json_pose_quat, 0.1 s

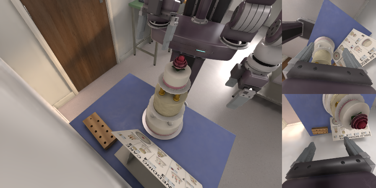R 381 -90 520, 34 -5 -94, 17 98 1, 94. L 367 224 398, 1 -1 -100, 99 14 1, 94. Base. Camera 760 67 765, -53 -28 -80, -47 88 0
{"right": {"position": [0.381, -0.090, 0.520], "rotation": [0.173, 0.087, 0.981, -0.011], "gripper": 0.094}, "left": {"position": [0.367, 0.224, 0.398], "rotation": [0.008, 0.656, 0.755, 0.002], "gripper": 0.094}, "base": [0.000, 0.000, 0.000]}

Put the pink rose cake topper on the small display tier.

{"done": true}
